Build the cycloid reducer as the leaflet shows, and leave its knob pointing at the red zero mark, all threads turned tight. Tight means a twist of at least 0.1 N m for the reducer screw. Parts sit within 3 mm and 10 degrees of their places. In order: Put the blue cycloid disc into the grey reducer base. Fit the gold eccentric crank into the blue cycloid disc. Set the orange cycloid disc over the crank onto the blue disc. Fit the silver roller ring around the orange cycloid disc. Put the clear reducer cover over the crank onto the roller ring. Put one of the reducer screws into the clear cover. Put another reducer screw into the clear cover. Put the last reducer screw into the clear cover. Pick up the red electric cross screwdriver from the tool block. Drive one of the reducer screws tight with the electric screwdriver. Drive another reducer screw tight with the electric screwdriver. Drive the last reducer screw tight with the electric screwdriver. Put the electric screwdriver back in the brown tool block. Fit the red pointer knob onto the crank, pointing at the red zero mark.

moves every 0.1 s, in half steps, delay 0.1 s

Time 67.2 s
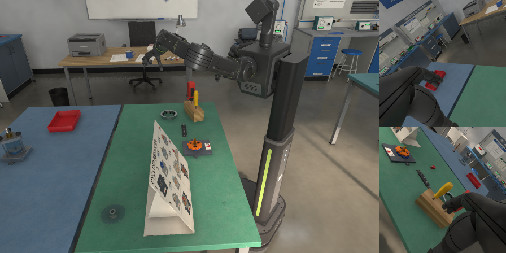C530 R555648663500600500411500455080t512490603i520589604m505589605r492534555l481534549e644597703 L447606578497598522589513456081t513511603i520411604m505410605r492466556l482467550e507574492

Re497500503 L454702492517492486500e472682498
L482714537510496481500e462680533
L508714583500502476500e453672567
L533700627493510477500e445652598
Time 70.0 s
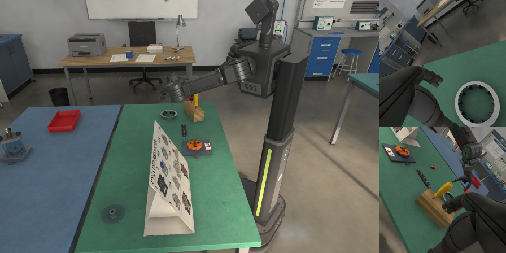C530 R555648664500600500411500455080t512490603i520589604m505589605r492534555l481534549e644597703 L462676637500600499569499428081t513510603i520411604m505411605r492466556l482467550e485619545

L485566550487500485500t500489501i500514501m500512500
L483578560484500485500t500485501i500512500m500512500
L485578553484500485500t500487500i500511500m500512500
L490566540487500488500t500488500i500511500m500512500
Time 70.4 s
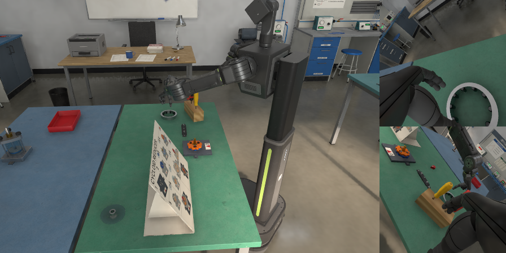C530 R555648664500600500411500455080t512490603i520589604m505589605r492534555l481534549e644597703 L460687645509599491569487428058t513496605i520427605m505424605r492466556l482467550e487623559

L496544522t500487500i500512500m500512500
Lt500487500i500511500m500512500
Lt500496500i500501500m500501500
Lt501487497i500506498m500506498r500500498l500500499
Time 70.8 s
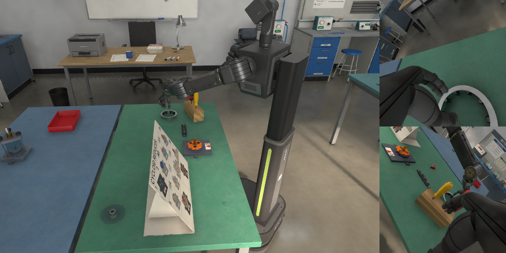C530 R555648664500600500411500455080t512490603i520589604m505589605r492534555l481534549e644597703 L459693648513598488568482429032t513483605i520439606m505437605r492466556l482467550e490625566

Lt500499500i500502500m500504500r500499500l500501500
Lt500495499i500505499m500505499r500500499l501500500
Lt501486496i499509498m500508498r500500498l500500499
L497504503t500499500i500501500m500501500r500500501l500500501
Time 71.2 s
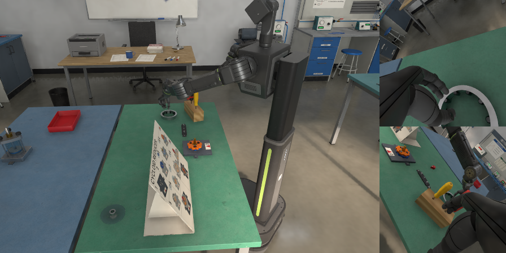C530 R555648664500600500411500455080t512490603i520589604m505589605r492534555l481534549e644597703 L459693648512598488568483429019t513475603i519444604m505442604r492466554l482467549e490625566

L486514512t501492498i500504499m500504499r500500499l500500499
L477524520t499510503i501495502m500497502r500500502l500500501
L471530525
L476532524t499508502
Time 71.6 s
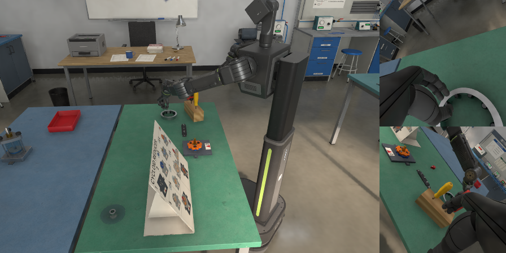C530 R555648664500600500411500455080t512490603i520589604m505589605r492534555l481534549e644597703 L456696650513598488568482429021t513477604i520443605m505443605r492466555l482467550e492626572

L483530517i500498500
L491528508
L496526501
L500522497
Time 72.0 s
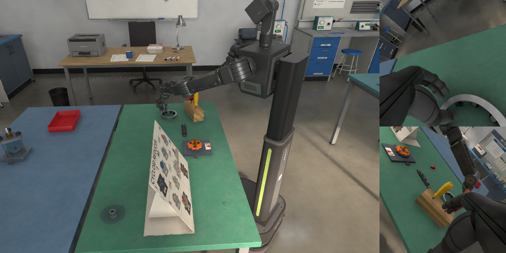C530 R555648664500600500411500455080t512490603i520589604m505589605r492534555l481534549e644597703 L454701653513598488568482429025t512480605i520441605m505442605r492466556l482467550e496628578

hold
hold
hold
Lt500494500i500505500m500505500
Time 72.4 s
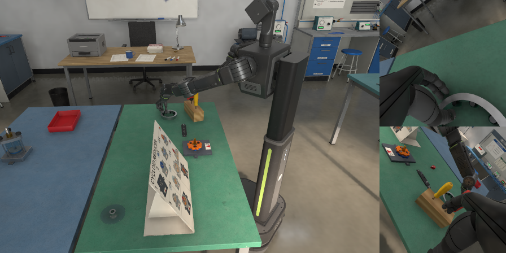C530 R555648664500600500411500455080t512490603i520589604m505589605r492534555l481534549e644597703 L453703653512598488568483429025t512480605i520441605m505442605r492466556l482467550e497629580

hold
Li500505500m500505500
Lt500495500i500505500m500505500
Lt500495500i500505500m500505500
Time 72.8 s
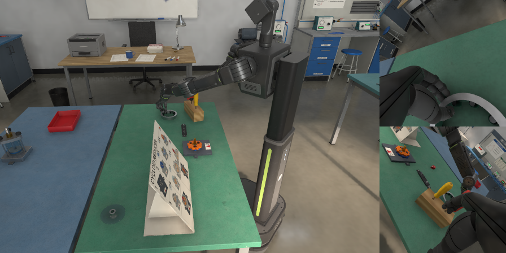C530 R555648664500600500411500455080t512490603i520589604m505589605r492534555l481534549e644597703 L453703653512598488568483429014t513474605i520447605m505447605r492466556l482467550e497629579

Li500505500m500506500
Lt500495500i500505500m500506500
Lt500500499i500505500m500506500
Li500506500m500501500
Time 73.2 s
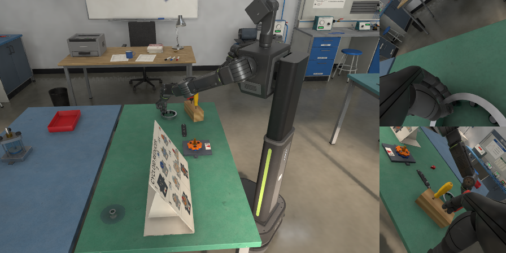C530 R555648664500600500411500455080t512490603i520589604m505589605r492534555l481534549e644597703 L453703653512599488568483429006t513471605i520452606m506452606r492466556l482467550e497629579

Lt501487495i499505497m499506496r500500499l501500499
Lt503473489i497509495m499511493r500500497l501500498
Lt504465483i496513493m499515491
Ll501500498
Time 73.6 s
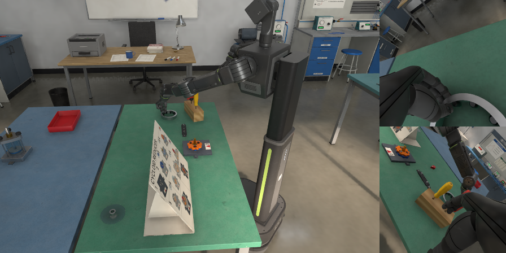C530 R555648664500600500411500455080t512490603i520589604m505589605r492534555l481534549e644597703 L453703653512599488568483429003t513469604i519454605m505453605r492466553l482467548e497629579

Lt504469483i498514493r500500498l500500498
Lt505469484i499515493r500500498
Lr500500498l500500498
hold
Lr500500498l500499498
L502496499
